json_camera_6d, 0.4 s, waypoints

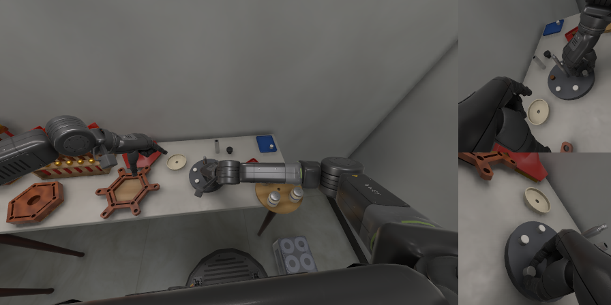R -80 130 692, 0 63 78, -65 -59 48, 5, tips 15 33 124, 15 61 125, 7 45 63, -10 42 56, -22 42 51. L -266 32 553, 0 63 78, -65 59 -48, 72, tips 15 12 123, 15 -106 124, 6 -44 75, -10 -40 66, -22 -39 60. Base. Head -6 50. Camera 653, 0 -63 -78
{"right": {"position": [-0.080, 0.130, 0.692], "rotation": [-0.758, 0.505, -0.414, -0.653, -0.588, 0.477], "gripper": 0.005, "thumb": [0.015, 0.033, 0.124], "index": [0.015, 0.061, 0.125], "middle": [0.007, 0.045, 0.063], "ring": [-0.010, 0.042, 0.056], "little": [-0.022, 0.042, 0.051]}, "left": {"position": [-0.266, 0.032, 0.553], "rotation": [0.760, 0.505, -0.410, -0.650, 0.589, -0.481], "gripper": 0.072, "thumb": [0.015, 0.012, 0.123], "index": [0.015, -0.106, 0.124], "middle": [0.006, -0.044, 0.075], "ring": [-0.010, -0.040, 0.066], "little": [-0.022, -0.039, 0.060]}, "base": [0.000, 0.000, 0.000], "head": [-0.100, 0.876]}

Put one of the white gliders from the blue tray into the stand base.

{"right": {"position": [-0.080, 0.131, 0.692], "rotation": [-0.758, 0.505, -0.414, -0.653, -0.588, 0.477], "gripper": 0.010, "thumb": [0.015, 0.030, 0.124], "index": [0.015, 0.064, 0.125], "middle": [0.007, 0.044, 0.063], "ring": [-0.010, 0.042, 0.056], "little": [-0.021, 0.042, 0.051]}, "left": {"position": [-0.266, 0.032, 0.554], "rotation": [0.760, 0.505, -0.410, -0.650, 0.589, -0.480], "gripper": 0.072, "thumb": [0.015, 0.012, 0.123], "index": [0.015, -0.105, 0.124], "middle": [0.006, -0.044, 0.075], "ring": [-0.010, -0.040, 0.066], "little": [-0.021, -0.039, 0.060]}, "base": [0.000, 0.000, 0.000], "head": [-0.099, 0.874]}
